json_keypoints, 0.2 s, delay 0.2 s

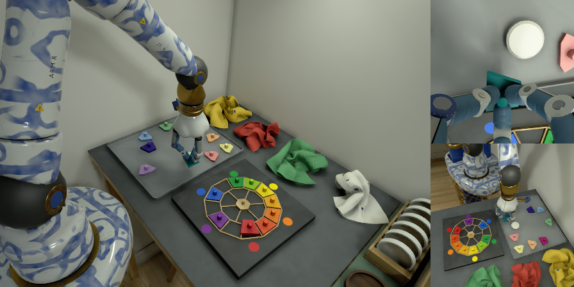R 447 -37 72, 1 0 -100, 57 -82 0, 7, tips 0 -11 146, 10 6 147, -10 6 146. Base. Camera -47 -406 611, 67 40 -62, 55 -83 6
{"arm": {"points": [446.3, -37.0, 192.0, 439.5, -26.0, 72.0, 454.7, -48.1, 72.1], "thumb": [0.0, -11.5, 146.3], "index": [10.2, 5.8, 146.9], "middle": [-9.7, 5.6, 146.3]}, "base": [0.0, 0.0, 0.000]}

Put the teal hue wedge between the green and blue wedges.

{"arm": {"points": [445.4, -75.2, 191.3, 445.2, -65.3, 71.3, 447.0, -85.3, 71.3], "thumb": [0.0, -3.5, 142.4], "index": [-1.4, -1.1, 140.6], "middle": [1.3, -0.3, 140.3]}, "base": [0.1, 0.1, 0.000]}
